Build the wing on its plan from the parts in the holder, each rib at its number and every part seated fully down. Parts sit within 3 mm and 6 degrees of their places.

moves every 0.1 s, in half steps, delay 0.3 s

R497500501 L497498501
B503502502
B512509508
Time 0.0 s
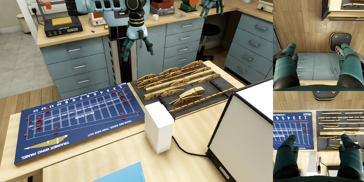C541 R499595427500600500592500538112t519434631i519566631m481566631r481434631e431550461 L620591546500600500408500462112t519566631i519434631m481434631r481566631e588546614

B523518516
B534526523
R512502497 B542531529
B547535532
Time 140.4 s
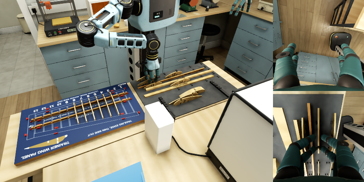C541 R517645446500600500461500592011t519486631i519513631m481513631r481487631e442576442 L668591552500600500417500444112t519566631i519434631m481434631r481566631e623546613

Rt500506500i500494500r500505500
Rt500506500i500494500m500495500r500505500
Rt500501499i500499499m500495500r500505500
Rt500504498i500493497m500495498r500505498
Rt500509495i500486493m500488494r500512494
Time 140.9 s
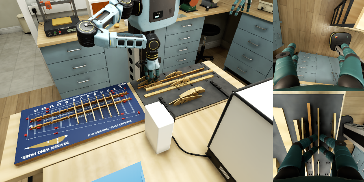C541 R517645446500600500461500592001t519492632i519509632m481509631r481491631e442576442 L668591552500600500417500444112t519566631i519434631m481434631r481566631e623546613

Rt500513493i500479489m500482489r500518489
R498496502t500513493m500481489r500518489
R498484502m500482490r500518490
R498466502t500512494
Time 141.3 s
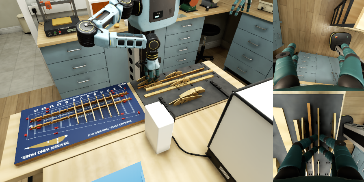C541 R517645446500600500461500592000t519493631i519508631m481508631r481493631e442576442 L668591552500600500417500444112t519566631i519434631m481434631r481566631e623546613

R498448500
R498438500
R498438502
R489450496500494500500
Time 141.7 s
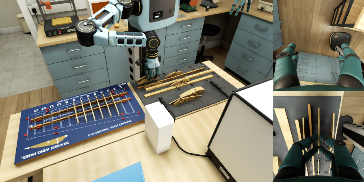C541 R517640446500600500461500592000t519493630i519508631m481507631r481493630e441574442 L668591552500600500417500444112t519566631i519434631m481434631r481566631e623546613

R472470483500484500500
R449488467500472500500
R427498453500462500500
R407500441500456502500
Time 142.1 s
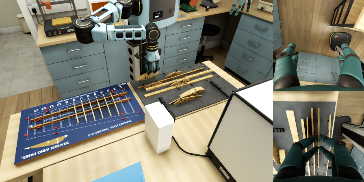C541 R516632446501600500459500591000t519493630i519508631m481507631r481493630e440572443 L668591552500600500417500444112t519566631i519434631m481434631r481566631e623546613

R393500435500454502500
R386500430500454502500
R382500429500454500500
R382500429500452500500e458466568
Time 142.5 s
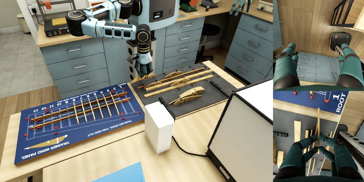C541 R502631436500600501437500578000t519493630i519508631m481507631r481493630e428565453 L668591552500600500417500444112t519566631i519434631m481434631r481566631e623546613

R382498431498452500500e467474561
R382498431498452502500e478482547
R382498433498452502500e481486541
R380500433498452502500
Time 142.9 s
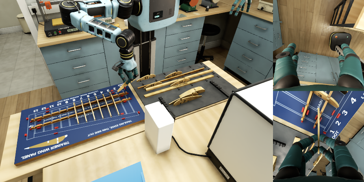C541 R484631425501600501421500561000t519493630i519508631m481507631r481493630e422559463 L668591552500600500417500444112t519566631i519434631m481434631r481566631e623546613

R380500433498452502500
R381500435500452502500
R381498435500452502500
R381498437498452502500
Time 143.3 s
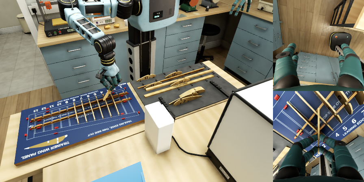C541 R464631413500600501407500537000t519493630i519508631m481507631r481493630e418556470 L668591552500600500417500444112t519566631i519434631m481434631r481566631e623546613

R381500437498452500500
R384500440498452502500
R392500445498452502500
R405500451498452502500
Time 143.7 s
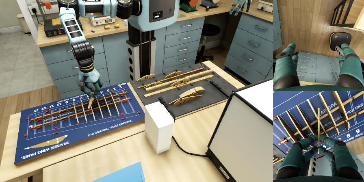C541 R444631402500600501400500509000t519493630i519508631m481507631r481493630e418556471 L668591552500600500417500444112t519566631i519434631m481434631r481566631e623546613

R418500460498452502500
R435504467500458502500t500511495i500479489
R449512475500464502500
R465520482500476502500
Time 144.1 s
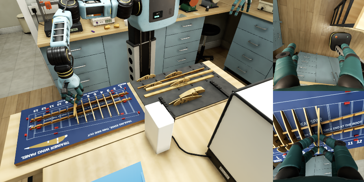C541 R425631392501600500402501481000t519493630i519508631m481507631r481493630e420557467 L667591552500600500417500444112t519566631i519434631m481434631r481566631e623546613

R478526488498486502500
R487524494
R494518499
R498510500
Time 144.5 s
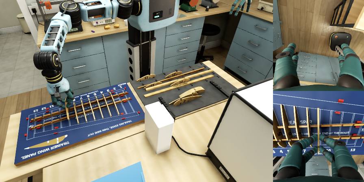C541 R416633388500600500407500463000t519493631i519507631m481507631r481493630e422560462 L667591552500600500417500444112t519566631i519434631m481434631r481566631e623546613

R500504502500500500500
hold
hold
hold
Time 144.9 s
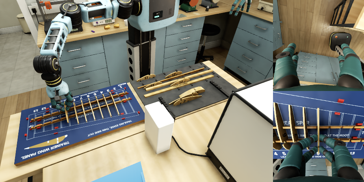C541 R415637387500600500408500461000t519493631i519507631m481507631r481493630e423561461 L667591552500600500417500444112t519566631i519434631m481434631r481566631e623546613

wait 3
R502498502
hold
R502498502
hold
hold
R500500502
R502504502
R502508502
